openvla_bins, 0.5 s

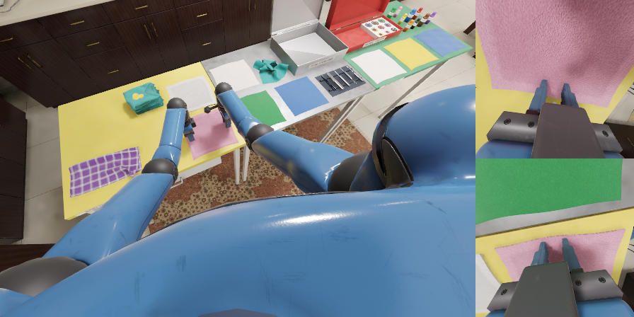R -59 -194 957, 0 41 91, 42 82 -38, 31. L -247 -116 922, 0 42 91, 43 82 -38, 31. Base. Camera 1625, 0 -42 -91

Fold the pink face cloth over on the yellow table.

128 128 128 128 128 128 75 128 128 128 128 128 128 81 128 128 128
